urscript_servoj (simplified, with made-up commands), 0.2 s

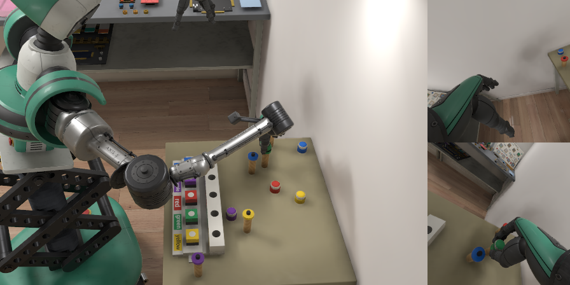R joints 85 72 -57 82 114 -77 -53, 567 -372 80, 2 5 -100, 50 86 5, 16, tips 18 26 124, 23 55 126, 7 60 124, -10 43 56, -22 42 51. L joints 135 21 -79 96 83 -98 73, 511 -15 288, 0 0 -100, -100 0 0, 96, tips 15 12 123, 21 -106 124, 4 -106 125, -13 -107 122, -28 -104 102. Torso joints 131. Base. Camera 27 -1178 960, 32 67 -67, 91 -42 1
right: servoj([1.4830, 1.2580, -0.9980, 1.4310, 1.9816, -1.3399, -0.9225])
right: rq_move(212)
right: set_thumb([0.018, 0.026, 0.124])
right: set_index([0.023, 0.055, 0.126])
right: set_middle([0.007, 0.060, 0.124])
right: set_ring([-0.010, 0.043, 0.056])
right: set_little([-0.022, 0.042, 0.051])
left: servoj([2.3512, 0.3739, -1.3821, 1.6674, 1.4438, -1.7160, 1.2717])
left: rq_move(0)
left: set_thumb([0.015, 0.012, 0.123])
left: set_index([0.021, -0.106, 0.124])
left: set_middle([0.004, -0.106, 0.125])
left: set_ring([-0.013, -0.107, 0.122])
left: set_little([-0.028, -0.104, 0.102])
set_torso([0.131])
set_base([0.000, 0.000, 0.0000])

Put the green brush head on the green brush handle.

right: servoj([1.4580, 1.2497, -1.0088, 1.4098, 1.9837, -1.3272, -0.9468])
right: rq_move(255)
right: set_thumb([0.020, 0.064, 0.108])
right: set_index([0.019, 0.037, 0.117])
right: set_middle([0.006, 0.044, 0.117])
right: set_little([-0.021, 0.042, 0.051])
left: servoj([2.3512, 0.3636, -1.3849, 1.6521, 1.4420, -1.7149, 1.2656])
set_torso([0.130])
set_base([0.000, 0.000, 0.0001])
